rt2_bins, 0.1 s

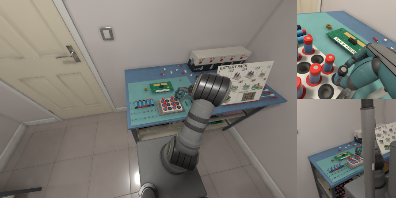R 428 -143 73, -11 40 -91, 96 27 0, 10, tips 13 22 105, 13 52 106, 5 37 56. Base. Camera 13 145 652, 60 -11 -80, -18 -98 0

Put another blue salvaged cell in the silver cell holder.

0 128 136 143 120 120 139 208 128 128 128 129 130 128 128 128 129 128 128 128
